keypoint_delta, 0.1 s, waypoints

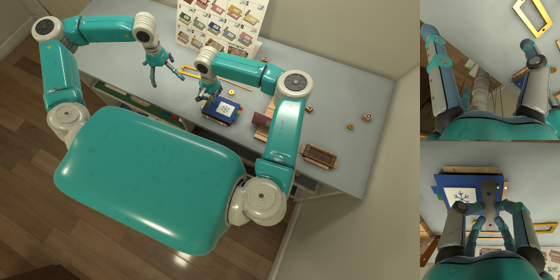R -43 754 474, 0 100 -1, -31 1 95, 27, tips 0 -20 122, 19 0 123, 0 21 123, -20 0 123. L -237 686 554, 0 100 0, 46 0 89, 124, tips 0 69 123, 92 0 112, 0 -69 123, -96 0 109. Base. Camera 845, -6 94 34, 100 6 0

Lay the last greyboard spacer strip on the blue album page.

R501503499496500514505499487t500506497i489500495m500489496r513500494 L500500500498500496502500504t500500500i504500496m500500500r500500500 B501500497
